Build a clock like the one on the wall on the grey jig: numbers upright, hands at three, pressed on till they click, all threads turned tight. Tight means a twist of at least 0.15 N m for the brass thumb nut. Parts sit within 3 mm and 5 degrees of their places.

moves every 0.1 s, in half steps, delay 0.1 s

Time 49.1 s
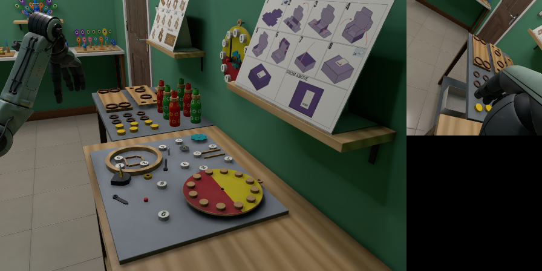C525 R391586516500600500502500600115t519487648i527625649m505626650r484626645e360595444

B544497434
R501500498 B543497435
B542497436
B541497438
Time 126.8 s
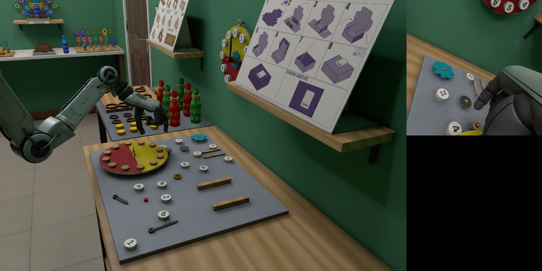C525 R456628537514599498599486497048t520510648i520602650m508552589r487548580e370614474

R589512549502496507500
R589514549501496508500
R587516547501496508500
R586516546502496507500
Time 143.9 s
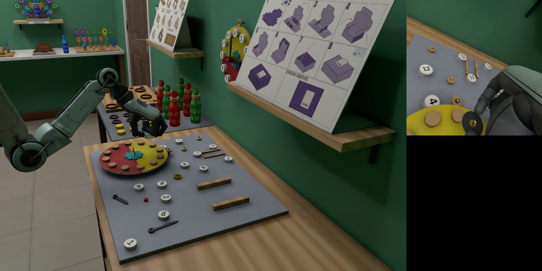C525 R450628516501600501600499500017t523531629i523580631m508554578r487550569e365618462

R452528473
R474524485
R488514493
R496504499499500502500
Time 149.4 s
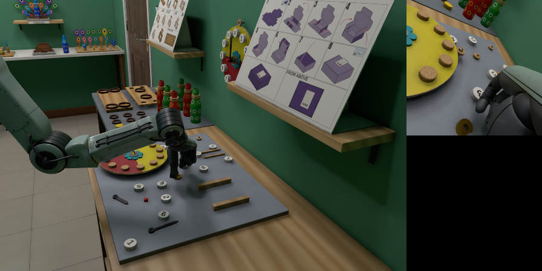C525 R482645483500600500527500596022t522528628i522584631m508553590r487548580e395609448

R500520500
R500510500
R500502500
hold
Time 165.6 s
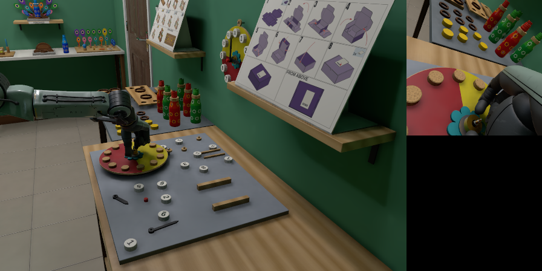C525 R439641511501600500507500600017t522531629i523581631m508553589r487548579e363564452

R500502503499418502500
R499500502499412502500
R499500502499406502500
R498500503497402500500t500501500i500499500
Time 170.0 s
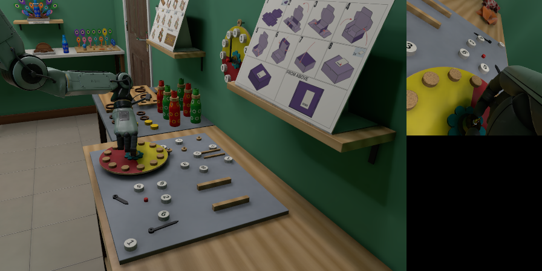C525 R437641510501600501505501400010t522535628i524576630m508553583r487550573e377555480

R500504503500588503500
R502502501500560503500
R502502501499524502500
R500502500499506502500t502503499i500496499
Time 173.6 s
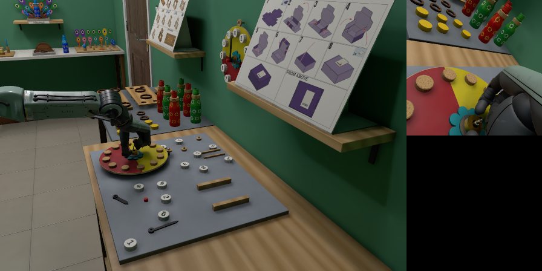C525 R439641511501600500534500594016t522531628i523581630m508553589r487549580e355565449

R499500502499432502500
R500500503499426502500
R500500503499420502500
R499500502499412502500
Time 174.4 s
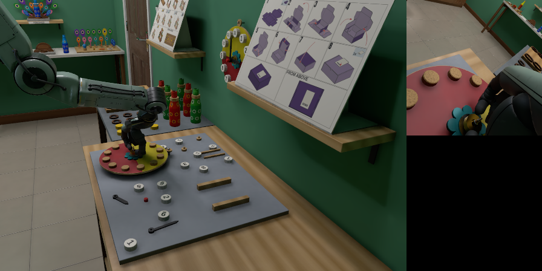C525 R439641511501600501420500560016t522532628i523580630m508553589r487549580e392553465

R496498502497422500500
R497498500497470500500t500498500i501495500
R500500497497520500500t500498500i500499500
R502502497499564502500t500501499i500497499m500500498r500500498
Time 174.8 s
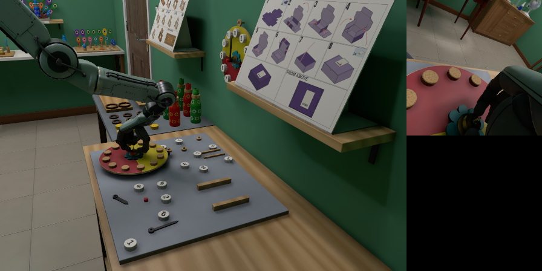C525 R438641512501600500405500533012t522533628i524576631m508553589r487549580e399548472

R502502497500590500500m500500496r500500497
R502500497500598500500t500504499i500497498r500500496
R500502497500596500500i501496499m500500496r500500497
R501502498501592498500r500501497
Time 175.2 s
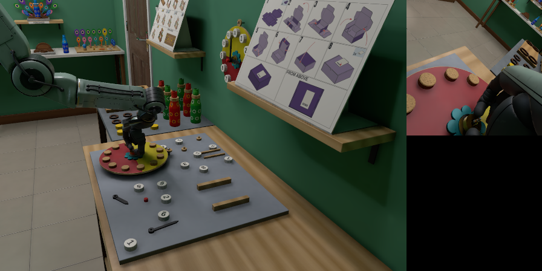C525 R439641511500600499452501588010t522535628i524576630m508553585r487549576e381559459

R501502498501590498500
R500504497501584498500m500500499
R498504499501576498500
R498504499501570498500
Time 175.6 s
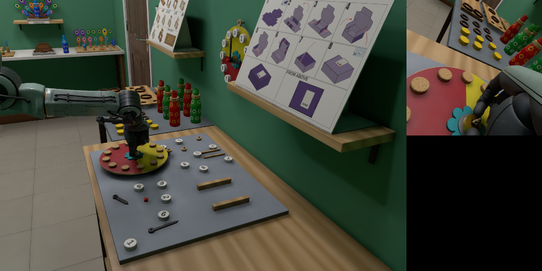C525 R439641510500600500513500599010t522535628i524575631m508553583r487550574e362564451

R498504499500562500500
R498504499498554499500
R497504500500550497500
R497504500500548497500
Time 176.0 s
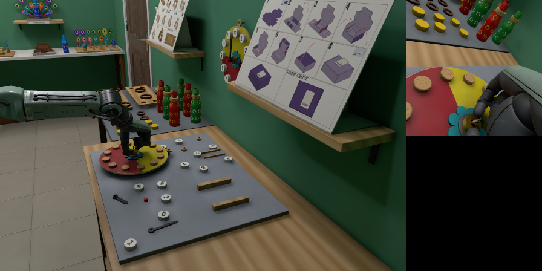C525 R439641510500600500554500584010t521535628i524576631m508553583r487550574e351566448

R497504500498546499500
R497504500500544500500
R497504500500544500500
R497504500498544499500
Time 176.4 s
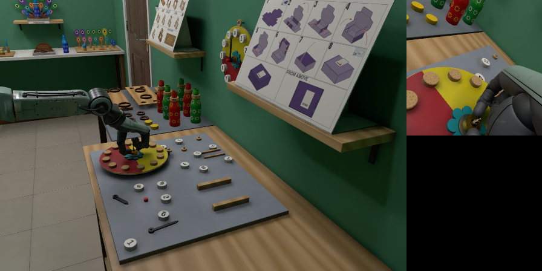C525 R439641510499600500579500561010t521535628i524576631m508553583r487550574e346566445

R497504500498542499500
R497504500498542499500
R497504500498544499500
R497504500500544500500t502502499
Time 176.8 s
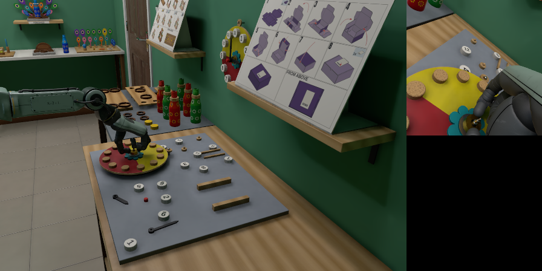C525 R439641509500600500593500537010t521535628i524576631m508553583r487550574e345566444

R499504502500544500500
R499504502498544499500
R499504502498546499500
R499504502498552499500
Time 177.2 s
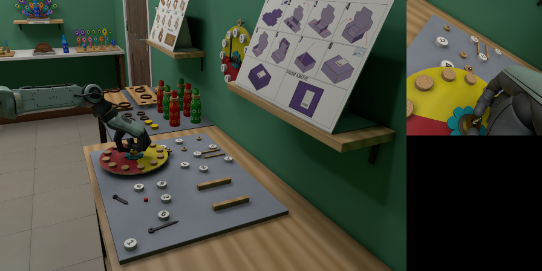C525 R439641509500600500600500504010t522535628i524576631m508553583r487550574e347566446

R499504502499558502500
R499504502499560502500
R498504503497568500500
R498504503497576500500
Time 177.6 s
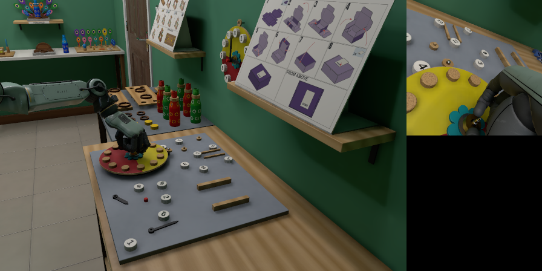C525 R438641509500600501592500461010t522535628i524576631m508553583r487550574e352565452

R499504504499582502500
R499504504499586502500
R499504504497590500500
R499504504497592500500
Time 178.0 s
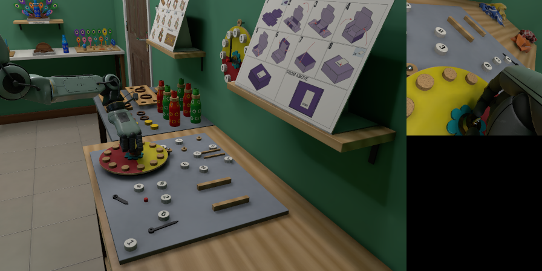C525 R437641510501600501543500410010t522535628i524576630m508553583r487550574e368560471

R500504503499592502500
R500504503499592502500
R500502503499590502500
R500502503500570503500t501503499i500494498m500500498r500500498
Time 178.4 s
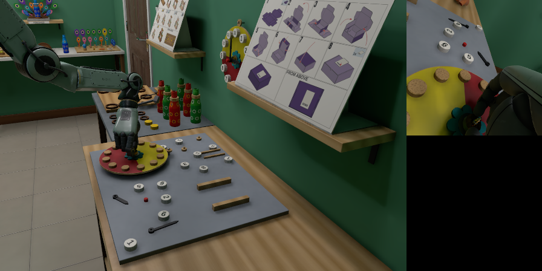C525 R437641510501600500476500403010t522536628i524576630m508553583r487550574e384550485

R502502501500534503500
R500502500499510502500
hold
Rt501505498i501493497m500500498r500501498
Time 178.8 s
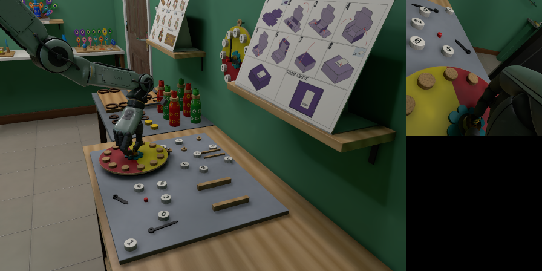C525 R437641511500600500461500408010t523535628i524576630m508553581r487550572e389547487

R501502498500494500500t500502499i500497499m500500499r500500499
R501502498500488500500t499500500i500500501m500500501r500500501
R501504498500466500500t500499500i500501500m500500501r500499501
R501504498500434500500r500500501
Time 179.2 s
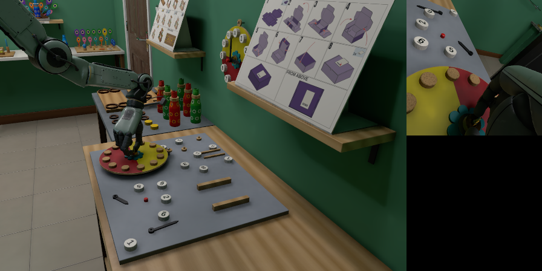C525 R437641510500600500473500404010t522535628i523577631m508553581r487550572e386549485

R500502497500414500500t500498500i500501499
R500502497498408499500t500498500i500501500
R500502497500408497500t500496501i500503500
R501500498500408497500t500497500
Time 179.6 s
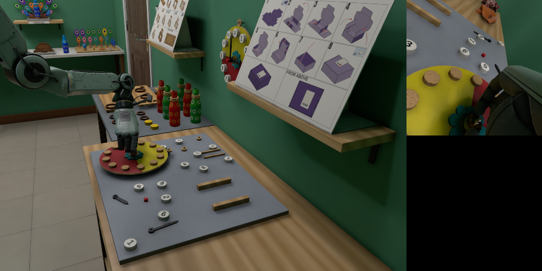C525 R437642510499600500537500407014t523533628i523578631m508553581r487550572e370559473

R504498498500408497500t500499500
R504500498501410498500m500500504r500499503
R501500498501416498500m500500506r500499505
R501498498500422497500m500500506r500499506
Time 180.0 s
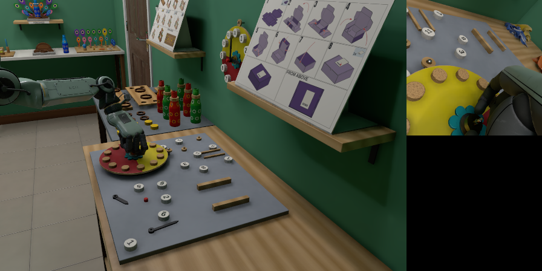C525 R438642509499600500586501450016t523532628i523581631m508552585r487549575e356565457

R502498501500430497500m500500504
R503500502501436498500m500500503r500500503
R503500502502440497500
R503498500502444497500
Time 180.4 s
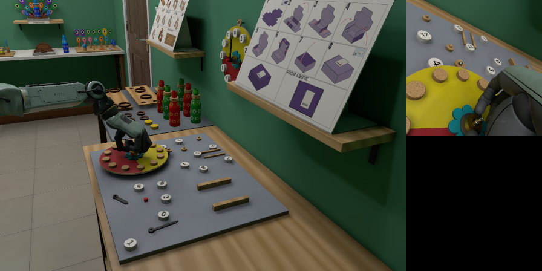C525 R438642510499600499600501492016t523532628i523581631m508552589r487549579e350566449

R501498498501450498500
R500500500500456500500
R502500501500458500500
R503500502501458498500
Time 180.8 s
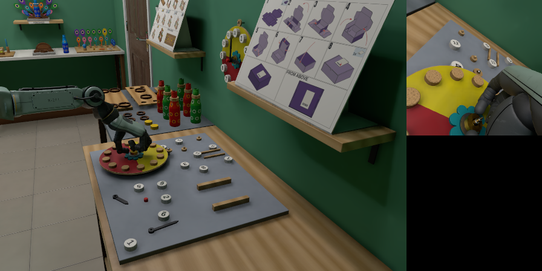C525 R439641510500600499596501528016t523532628i523581631m508552589r487549580e346566445

R502500501501458498500
R500500500500458500500
R500500500500458500500
R502500501500458500500
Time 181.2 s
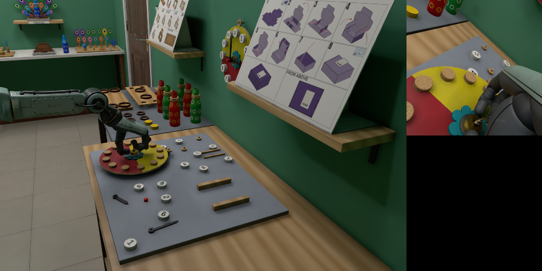C525 R439641510500600499580500560016t523532628i523581631m508552589r487549580e345566445

R502500501500458500500
R502500501502458501500
R502500501502454501500
R502500501500448500500
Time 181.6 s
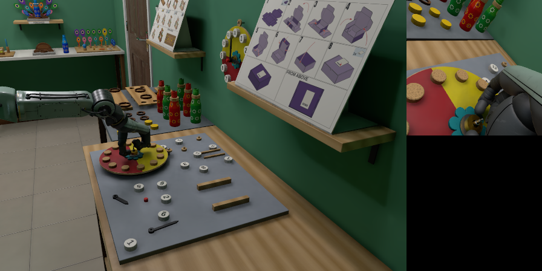C525 R439641510500600500556500583016t523532628i523581631m508552589r487549580e350566447

R502500501500446500500
R502500501500444500500
R500500500499436502500
R499500502499430502500
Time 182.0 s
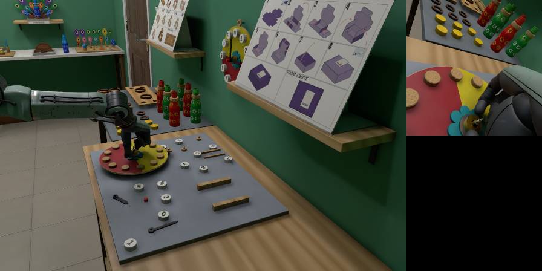C525 R439641511500600500515500599016t523532628i523581631m508552589r487549580e361565451

R500500503499422502500
R500500503499414502500
R499500502499410502500
R498500503499406502500
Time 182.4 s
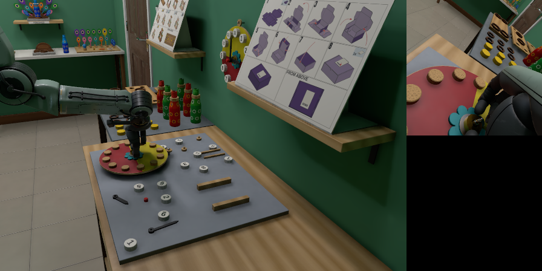C525 R439642511501600501453500588016t523532628i523581631m508552589r487549580e380559458

R498500503497402500500t500502501i500498500
R496498502497400500500t499505501i500495500
R496498499497408500500
R497498500497450500500t500499500i501495500
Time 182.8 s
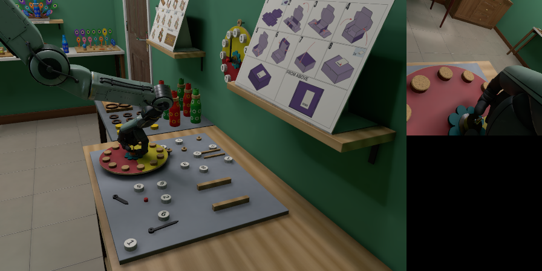C525 R439641511501600501406500535011t522535629i523577631m508552589r487549580e398548471

R499500502497500500500t500499499i500498499
R500500497499548502500t501503498i501495498m500500497r500500498
R502500497500582500500t501508496i501494496m500499496r500500496
R502502497500596500500t501508497i501494497
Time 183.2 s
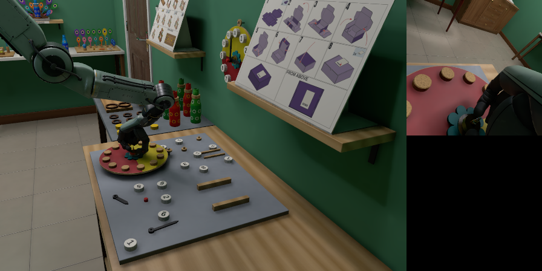C525 R439641512500600500415500552011t522534628i524575630m508553588r487549579e397550469

R501502496500598500500t501506499i501496499m500500496r500500496
R500502497500594500500i501495499m500500496r500500497
R500502497500590500500t501506498i501494498m500500496r500500497
R498504496501586498500t501504498i500496498m500500497r500501497
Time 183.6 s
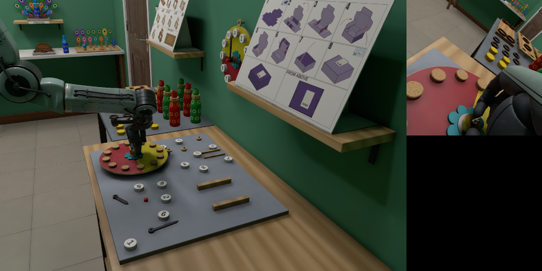C525 R439641511499600500470500595010t522535629i524575630m508552583r487549574e378560457

R497504498501580498500i500497499m500501498
R497504498498574499500t502503499m500501500r500501500
R497504500498566499500
R497504500500558497500
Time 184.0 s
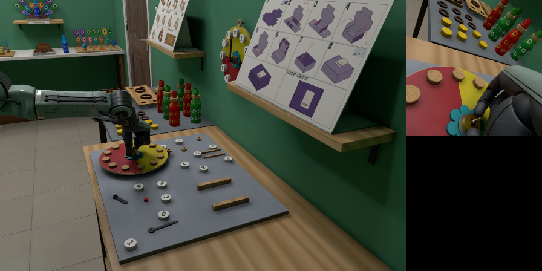C525 R440641510499600500527501596010t522535629i524575630m508553581r487550572e360565451

R497504500501550498500m500500502r500500501
R497504500501548498500
R497504500498548499500
R497504500498546499500
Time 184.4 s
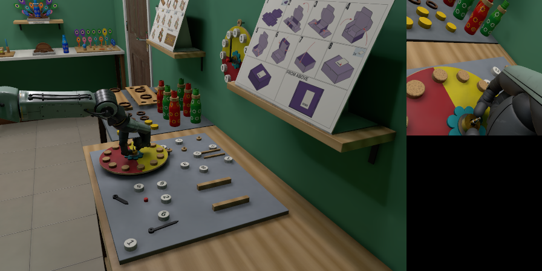C525 R440641510499600500562500579010t522535629i524575630m508553583r487550573e350566447

R496504502498544499500
R496504502498542499500
R496504502498542499500
R496504502498542499500
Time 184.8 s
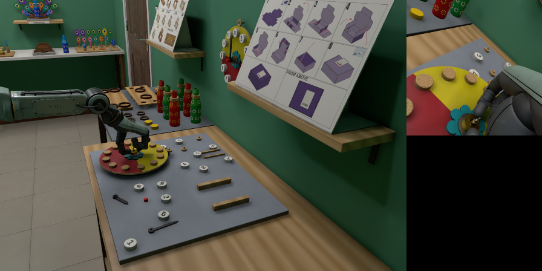C525 R439641509499600500584501555010t522535629i524575630m508553583r487550573e346566445

R498504503500542500500
R498504503500542500500
R498504503498544499500
R498504503498544499500
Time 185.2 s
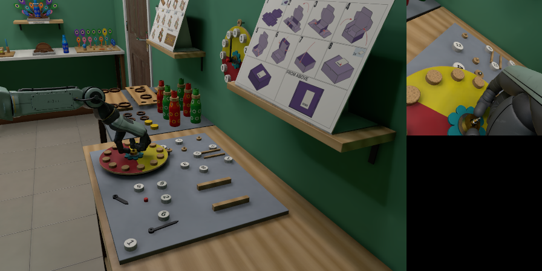C525 R439641509499600500597501525010t522535629i524575630m508553583r487550573e345566444

R498504503498546499500
R498504503498550499500
R499504504498556499500
R499504504498558499500
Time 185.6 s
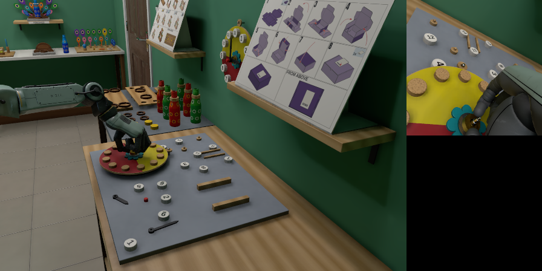C525 R438641509500600500599500483010t522535629i524575630m508553583r487550573e350566449

R499504504500562500500
R499504504499572502500
R499504504499580502500
R501504506497584500500
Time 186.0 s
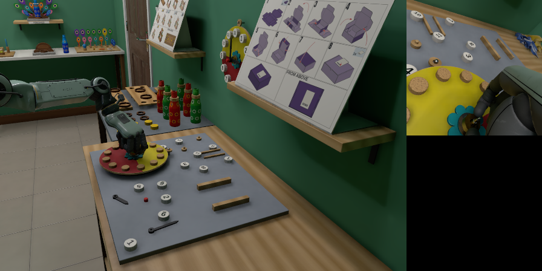C525 R438641509500600501576501435010t522535629i524575630m508553583r487550573e359564460

R501504506497588500500
R501504506499592502500
R502504504499592502500
R502504504499592502500
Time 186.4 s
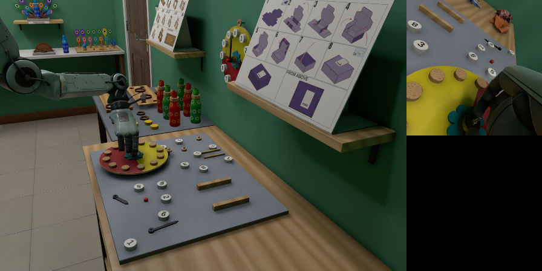C525 R437641510501600501519501402010t522535629i524576630m508553583r487550573e373557477

R502504504499592502500
R503504502499584502500
R503502502500552503500
R503502500500520503500
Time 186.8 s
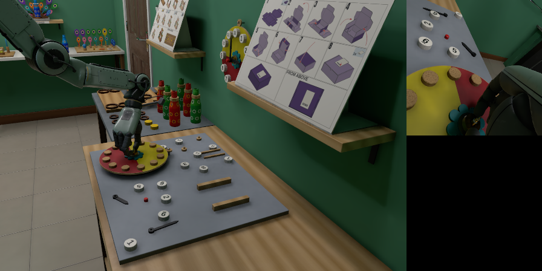C525 R437641511501600500463500407010t522535629i524576630m508553583r487550573e388548486

hold
hold
R503504500500492500500i500498499
R503504500500478500500t500501500i500499500
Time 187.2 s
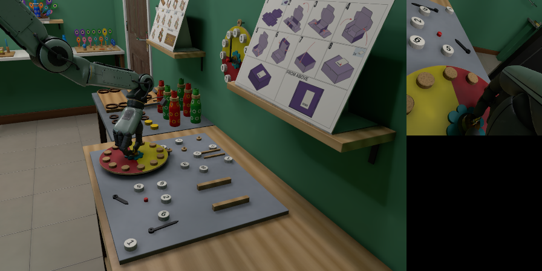C525 R437641511500600500463500407010t522535629i524576630m508553583r487550573e389548487

R504504498500450500500t500499500i500501500
R502504497500424500500
R502504497498410499500t500498500i500501500
R502502497500408497500t500498500i500501500
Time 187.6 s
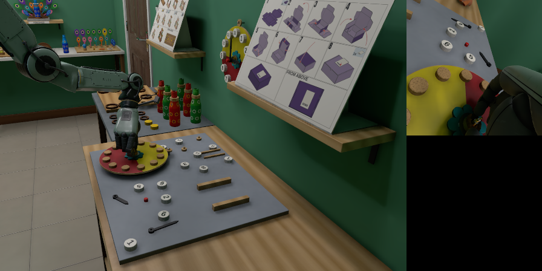C525 R437642510499600500504500400011t522535628i523577630m508553583r487550573e380553482

R502500497500408497500t500496500i500503500
R502500497500408497500t500496500
R503500500501408498500t500498500i500503500m500500501r500500501
R503500500501414498500m500500504r500499504
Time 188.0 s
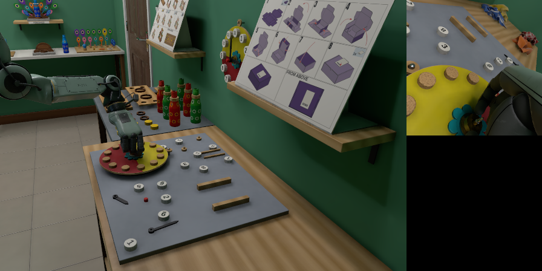C525 R438642510499600500573501431017t522530628i523580630m508553583r487550573e361563463

R503498500500418497500t500501500m500500505r500499505
R503498500501424496500m500500505r500499505
R503498500502434497500
R503500500501440498500
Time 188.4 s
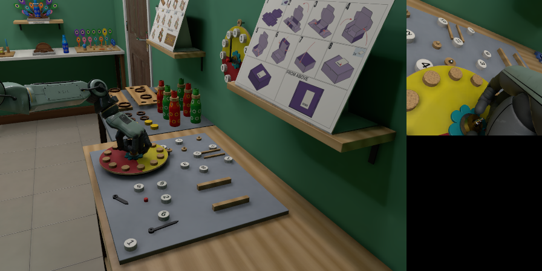C525 R438642509499600499597501475017t522531628i523581630m508553588r487549579e353565452

R502500501501442498500
R502500501501448498500
R502500501501454498500
R500500500501456498500
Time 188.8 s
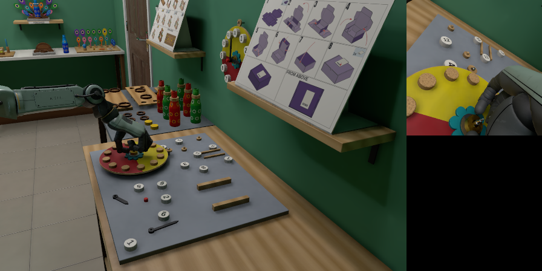C525 R439642510499600499598501520017t522531628i523581630m508553589r487549579e346566445

R501498498501458498500
R503498500500458500500
R502500501500458500500
R502502501500458500500
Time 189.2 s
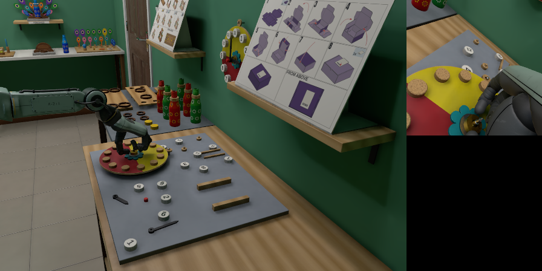C525 R439642510500600499586500550017t522531628i523581630m508553589r487549579e345566445

R500502500500458500500
R502500501502458501500
R502498501502458501500
R502500501500456500500
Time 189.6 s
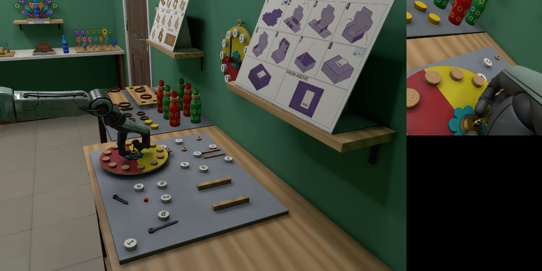C525 R439642510500600500569500572017t522531628i523581630m508553589r487549579e347566446

R499500502500450500500
R500498503500448500500
R502500501500448500500
R502502501500440500500
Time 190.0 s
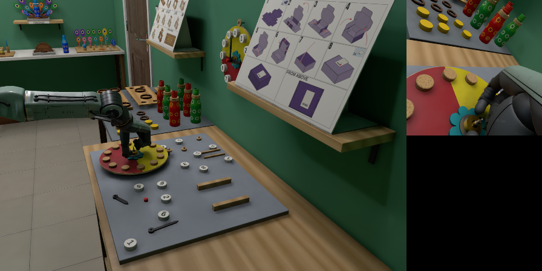C525 R439642511501600500533500594017t522531628i523581630m508553589r487549579e356565449

R499500502499432502500
R499500502499426502500
R500500503499418502500
R500500503499412502500
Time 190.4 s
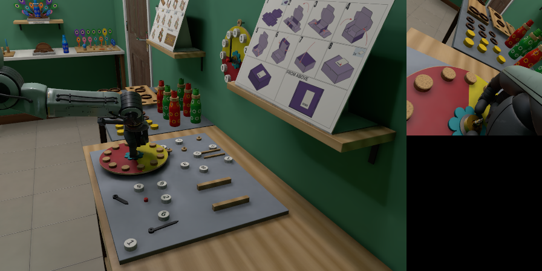C525 R439642511501600500486500599017t522531628i523581630m508553589r487549579e367563453

R499500502499408502500
R497500500499402502500
R497500500497402500500t500504500i500496500
R496498502497404500500t500505500i500495500
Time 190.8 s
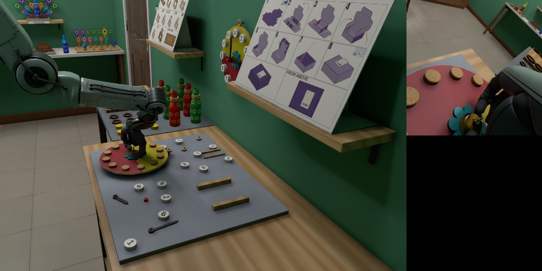C525 R439642511501600501424500565017t522531628i523581630m508553589r487549579e388556462

R496498502497426500500i500495500
R497498500497470500500t500498500i500495500
R498500499497520500500t500498500i500499500
R501500498499562502500t501502499i501497498m500500499r500500499
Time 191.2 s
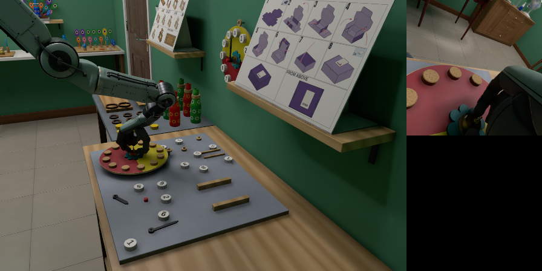C525 R438642512501600500405500532012t522533629i523576631m508553589r487549579e400547472

R504502495500588500500t501503499m500500497r500500497
R502502497500596500500t501504499i501496499m500500496r500500496
R501502498500594500500t500503499m500500496
R501502498501592498500m500500497r500501498
